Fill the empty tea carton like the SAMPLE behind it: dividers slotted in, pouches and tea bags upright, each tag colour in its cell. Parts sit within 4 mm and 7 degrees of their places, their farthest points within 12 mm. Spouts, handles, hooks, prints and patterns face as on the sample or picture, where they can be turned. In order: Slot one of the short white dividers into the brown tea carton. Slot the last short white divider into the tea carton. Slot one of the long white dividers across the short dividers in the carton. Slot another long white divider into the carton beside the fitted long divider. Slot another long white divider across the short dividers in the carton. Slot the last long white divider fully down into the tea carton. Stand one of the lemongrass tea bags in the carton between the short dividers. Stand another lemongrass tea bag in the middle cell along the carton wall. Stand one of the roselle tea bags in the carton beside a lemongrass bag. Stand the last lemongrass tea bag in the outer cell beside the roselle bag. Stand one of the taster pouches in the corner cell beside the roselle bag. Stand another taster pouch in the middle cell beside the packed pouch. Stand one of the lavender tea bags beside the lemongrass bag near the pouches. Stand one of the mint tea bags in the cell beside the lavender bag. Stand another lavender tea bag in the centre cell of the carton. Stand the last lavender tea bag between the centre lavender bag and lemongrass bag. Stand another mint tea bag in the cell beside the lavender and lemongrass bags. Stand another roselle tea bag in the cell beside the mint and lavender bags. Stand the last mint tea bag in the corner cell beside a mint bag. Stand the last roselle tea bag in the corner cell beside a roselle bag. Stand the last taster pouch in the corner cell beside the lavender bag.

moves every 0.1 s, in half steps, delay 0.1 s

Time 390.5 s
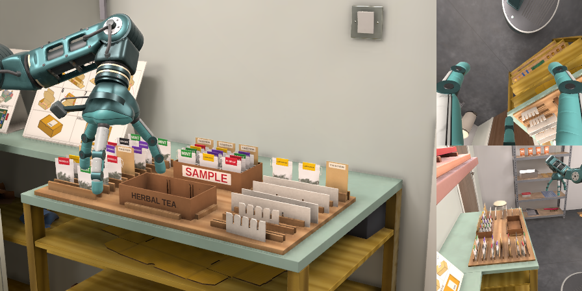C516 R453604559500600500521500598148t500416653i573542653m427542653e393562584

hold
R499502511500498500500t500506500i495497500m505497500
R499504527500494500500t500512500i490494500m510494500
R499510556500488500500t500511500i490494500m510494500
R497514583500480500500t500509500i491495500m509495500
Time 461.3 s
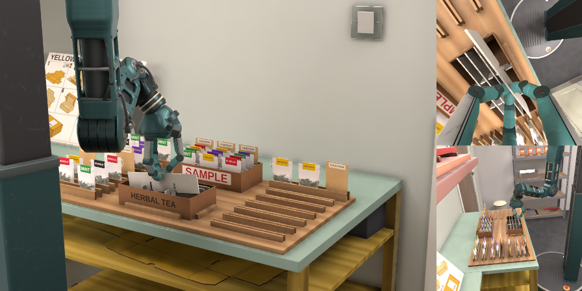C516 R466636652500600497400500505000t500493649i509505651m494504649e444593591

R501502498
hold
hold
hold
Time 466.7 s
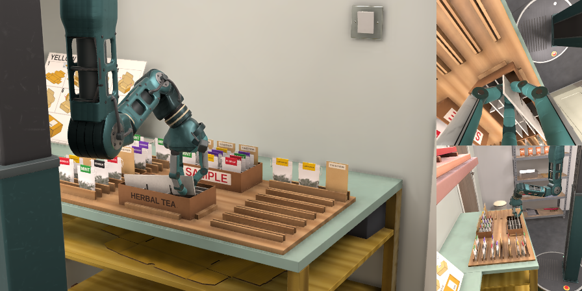C516 R481641643499600500400499505000t500494652i509505653m494504652e442593582

R495500504501502503500
R496500503503502504500
R496500503
R496502503502500501500
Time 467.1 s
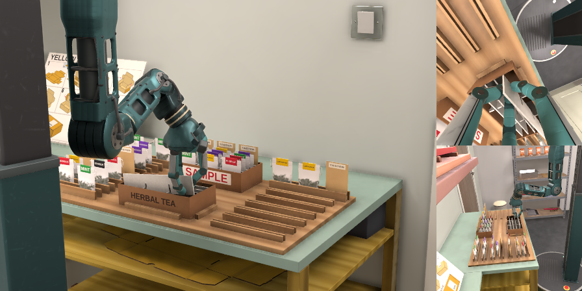C516 R480641643498600501400498505000t500494652i509505653m494503652e442593582

R496502503501500503500
R499504502503500504500
R500504500503500504500
R500506500503500504500
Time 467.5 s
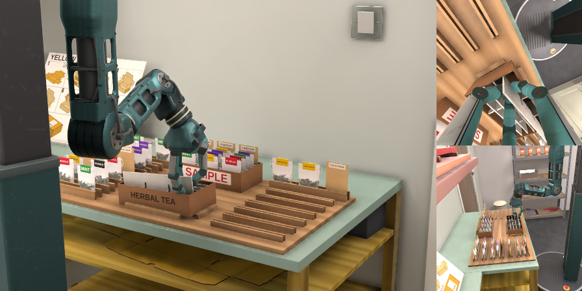C516 R480641643496600503400495505000t500494652i509505653m494503652e442593582

hold
hold
hold
R500502500501500503500
R501502498503500504500
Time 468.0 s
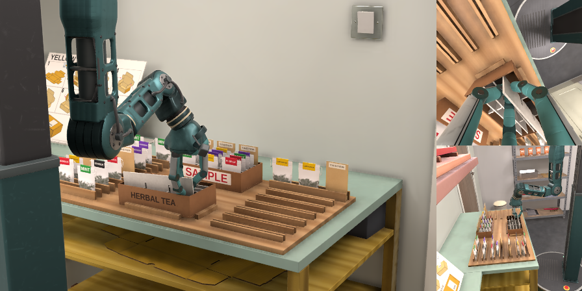C516 R480642643495600503400494505000t500494652i509505653m494503652e442593582

R501502498504500505500
R501502498504500505500
hold
Rm516490488
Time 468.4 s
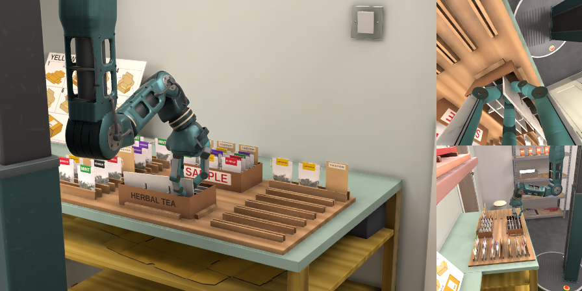C516 R481642643491599506401491505000t500494652i509505653m494504652e441593581

Rt500509494i484491490m512493491
Rt500500498i494497496m502499497
R500500500t500494500i501501499m495503500
Rt500493501i502501500m495503501
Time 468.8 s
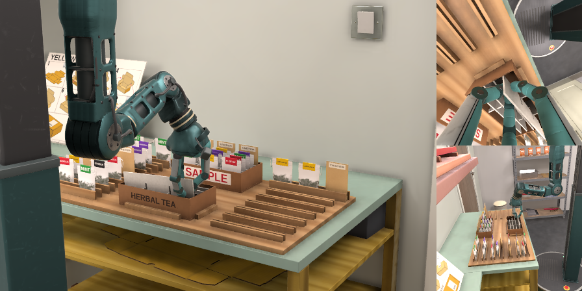C516 R481642643491599506401491505001t500492652i510506653m493504651e441593581

Rt500494501m495503502
Rt500496501i502501500m496502502
Rt500499500i501501500m498501501
R500498500m499500500
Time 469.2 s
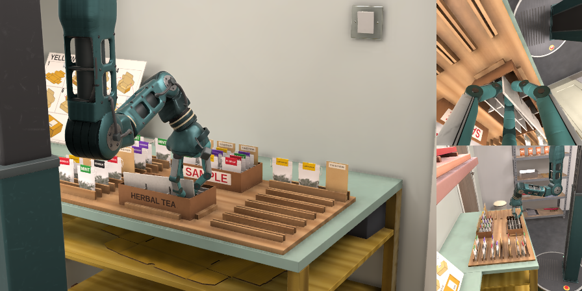C516 R481642643491599506401491505012t500485653i512507653m487507653e441593581

R500494500
R500490500
R499484502496500495500
R496482503493500492500
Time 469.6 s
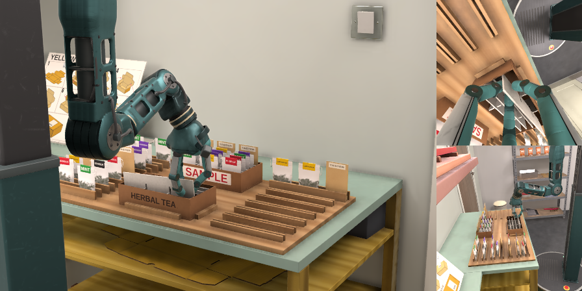C516 R481640643493600505400492505012t500485653i512507653m487507653e442593582

R496488503495500493500
hold
hold
hold
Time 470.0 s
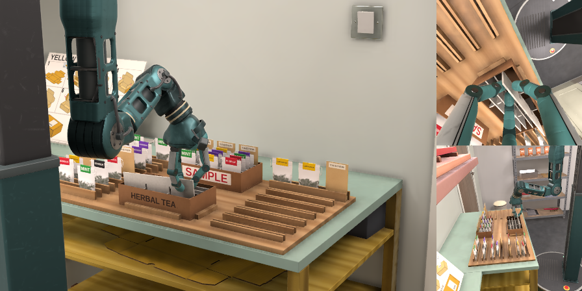C516 R480639643496600503400496505012t500485653i512507653m487507653e442593582

R490498506498500499500t500498500i502501500m498501500
R479496513497500496500
R464494524497500494500
R454494529494500490500
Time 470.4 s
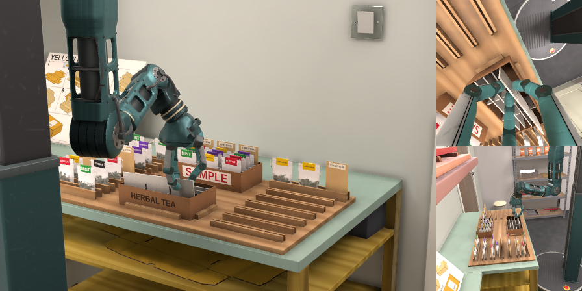C516 R476638646499600501400499505016t500484653i514508653m486508653e443593584

R448494533494500490500
R449494531493500492500
R460496523494500494500
R472496517497500496500
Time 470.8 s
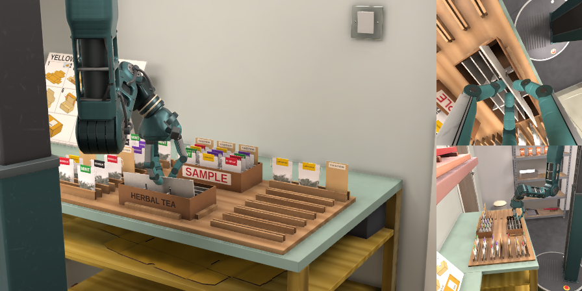C516 R466637652506600496400506505016t500484653i514508653m486508653e444593590

hold
R497500501
hold
R500500500t500503500i497498500m503498500
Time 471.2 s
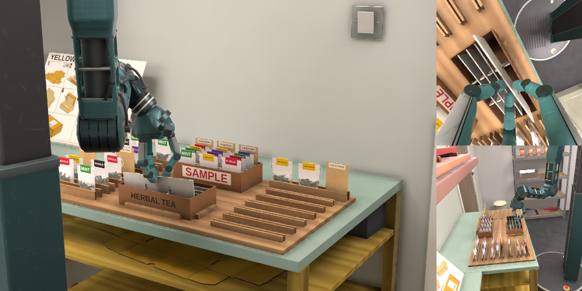C516 R464636653507600496400507505016t500484653i514508653m486508653e443593592

Rt500505500i495497500m505497500
Rt500505500
Rt500505500i495497500m505497500
Rt500505500i499499500m505497500
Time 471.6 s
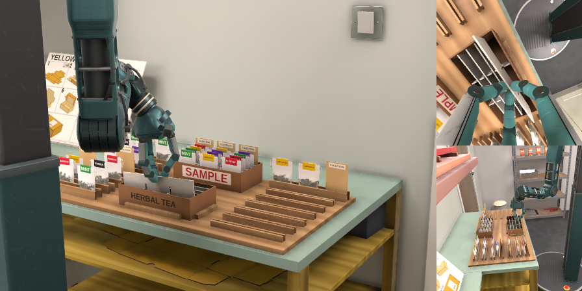C516 R464636653506600496400507505006t500488653i510506653m490506653e443593592

Rt500506499m506497499
Ri497498498m502499498
Rt500505497i489493494m508495495
Rt500510494i482490490m515491490
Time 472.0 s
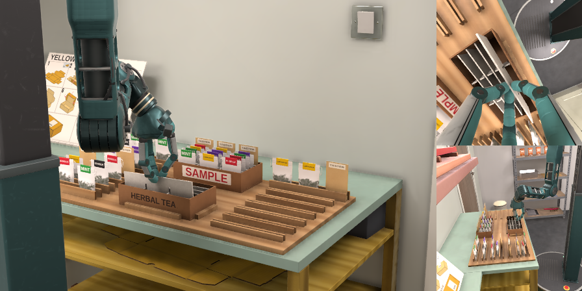C516 R464636653506600496400507505002t500492653i511506653m493504653e443593592

Rt500514491i478487486m520489486
Ri479488486
Ri479488486
hold
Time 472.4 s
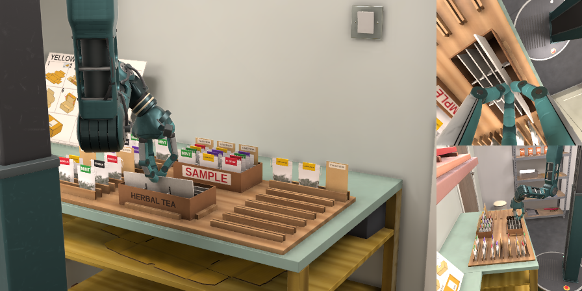C516 R464636653506600496400507505000t500493652i509505653m494503652e443593592

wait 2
R503504499498500504500
R504506500497500510500
R506508501498502512500
R506510501498502512500
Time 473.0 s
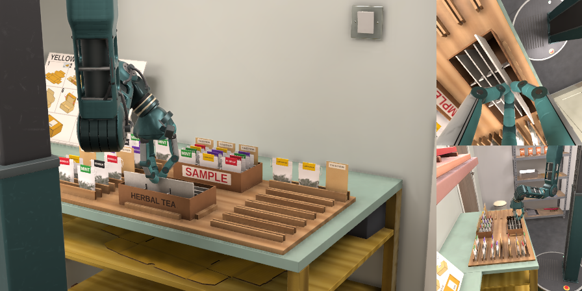C516 R465637653502600495400502505000t500493651i509505653m494503652e444593593

R504516500498500508500
R501518498
R498516499
R500512500
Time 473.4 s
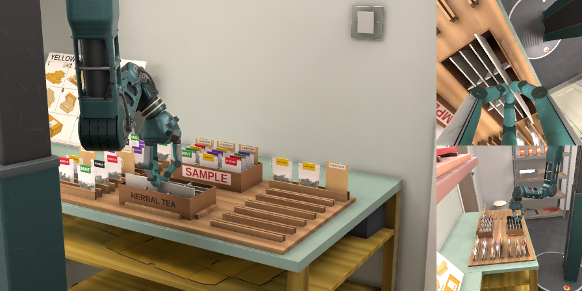C516 R465640653497600494400497506000t500493651i509505653m494503652e444593593

R500512500
R500512500
R500510500
hold
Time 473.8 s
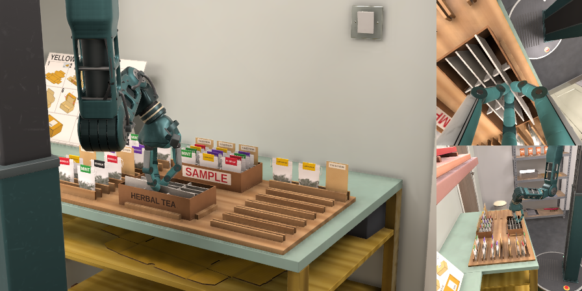C516 R465642653497600494400497506000t500493651i509505653m494503652e444593593

R500504500
hold
hold
hold
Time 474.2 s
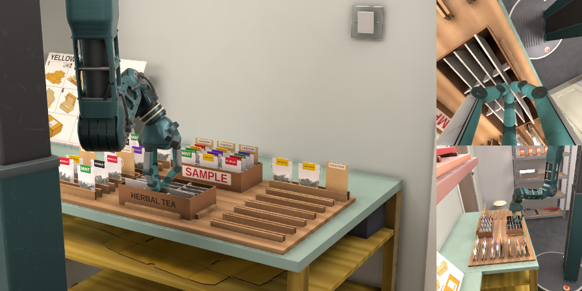C516 R465643653497600494400497506000t500493651i509505653m494503652e444593593

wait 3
Rt500508495i484491490m513493491
Rt500499499i495497496m502499497
Rt500493501i502501499m494503500
Rt500493501i503502499m493504501
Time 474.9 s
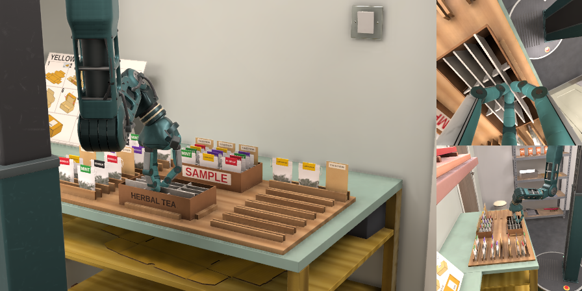C516 R465643653497600494400498506002t500492651i510506653m493504651e444593593

Rt500493502m493504502
R500498500t500497500i502501500
R500484500t500499500i501500500m499500500
R502474501t500501500
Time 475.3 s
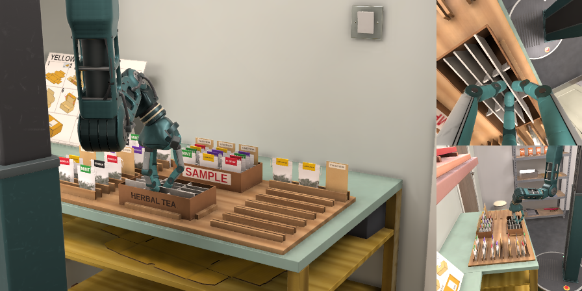C516 R465642653497600494400498506014t500485652i513507652m486508653e444593593

R505478507508500498500
R508490514513500493500
R506502510509500496500
R501510503
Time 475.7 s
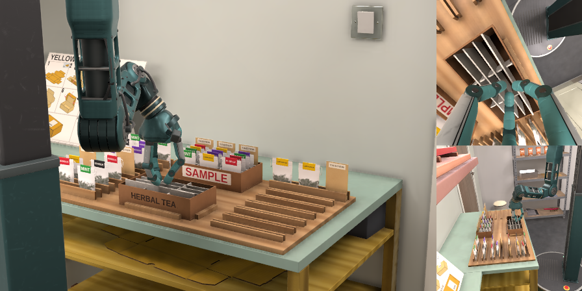C516 R466639655500600499400500506013t500486653i513507652m487508652e444593592

R500512500
R500508500
R500508500i501500501
R500512500
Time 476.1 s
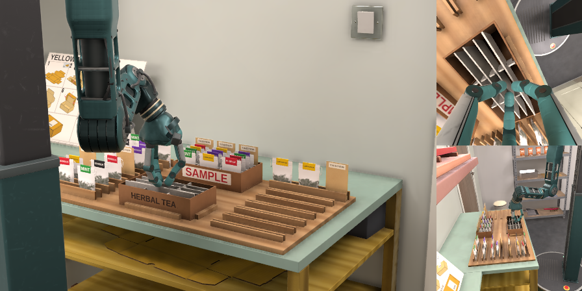C516 R466640655500600500400500506012t500486653i512507651m487508652e444593591

R500512500i501500502
R500506500
hold
R500506500
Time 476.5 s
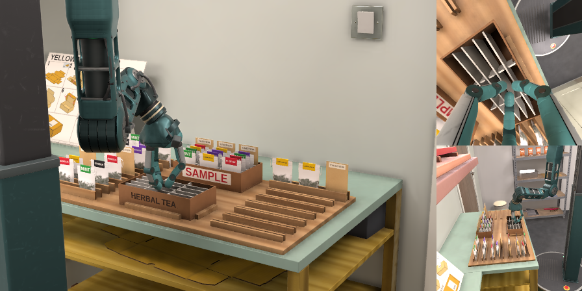C516 R466642655500600500400500506012t500486652i512507653m487508652e444593591

R500506500
hold
R500502500i501501500
R500490500
R505476503t500496500i504502500m498501500
R525470512t500496500m497502500
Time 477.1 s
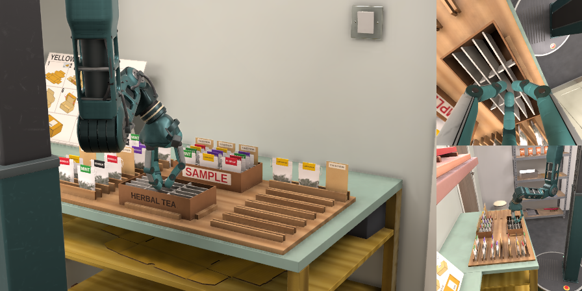C516 R467640655500600500400500505013t500486653i513507653m487508652e444593592

R550474521
R574480532
R589484538
R596486542
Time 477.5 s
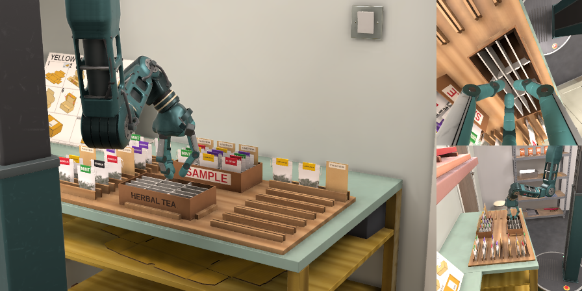C516 R479635661499600500400499506019t500482653i516509653m484509652e448592601

R596486542501500498500
R594484541
R592484540
R594484541
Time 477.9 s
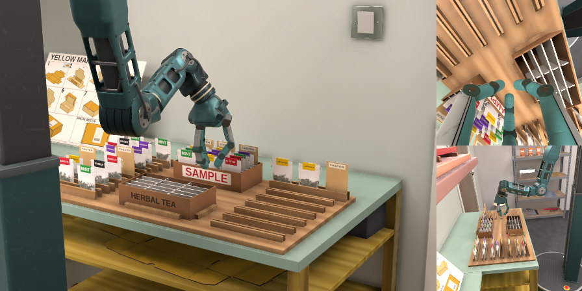C516 R500632670499600500400499506020t500482653i516509653m484509652e457587614

R595486543
R595486543
R594484541
R592484540
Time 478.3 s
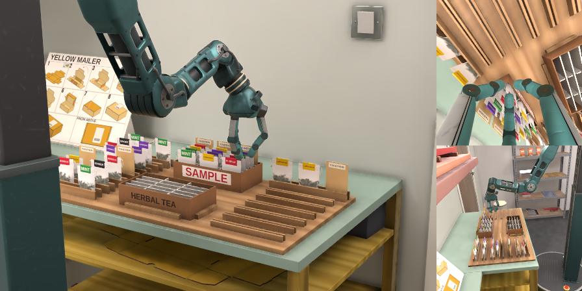C516 R520629679499600500400499506020t500482653i516509653m484509652e470578626

R589486538
R574488532
R555492524
R531496515
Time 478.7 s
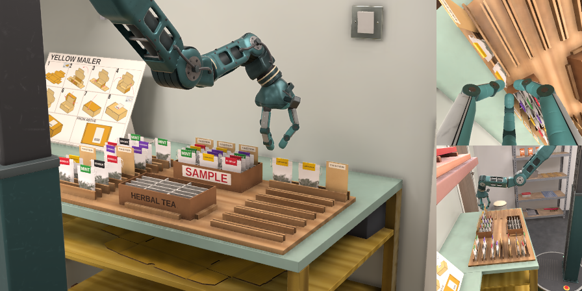C516 R538626686499600500400499505020t500482653i516509653m484509652e482566636

R513496505
R504498502
R500500500
hold
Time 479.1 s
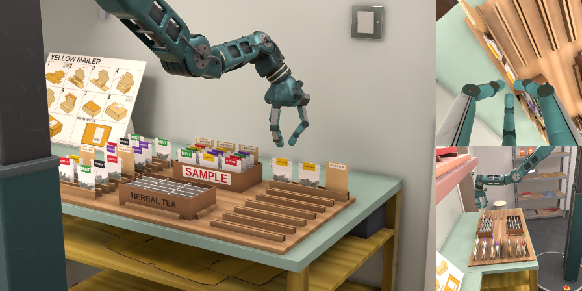C516 R541625688500600500400500506020t500482653i516509653m484509652e483564637

hold
R499514502
R497530501500498500500
R497542501
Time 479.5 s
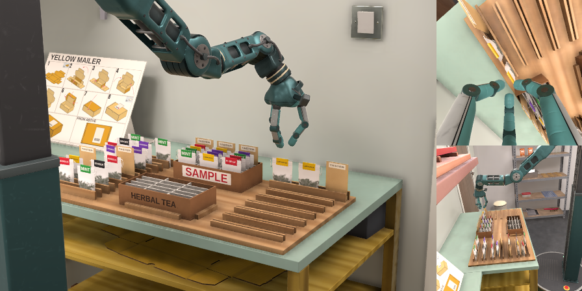C516 R541628688500600500400500505020t500482653i516509653m484509652e483564637

R499546502t500503500i497498500m502499500
R499538502t500505500i495497500m504498500
R499526502t500505500
Rt500505500i495497500m504498500
